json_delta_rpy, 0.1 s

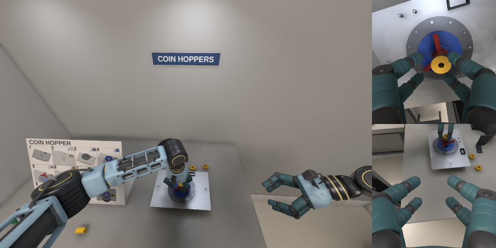R 287 -303 227, 20 76 -62, 97 -26 0, 38, tips 19 -27 131, 19 27 131, -19 27 131, -19 -27 131. L 418 -9 101, 1 -1 -100, -41 -91 0, 33, tips 19 26 131, 19 -23 131, -19 -24 131, -19 23 131. Base. Camera 139 -13 664, 77 -8 -63, -11 -99 0

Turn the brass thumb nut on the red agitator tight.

{"left": {"position": {"x": -10.7, "y": -4.2, "z": 0.1}, "grip": 0.28, "index": {"index_x": 0.0, "index_y": -1.8, "index_z": -0.1}}}
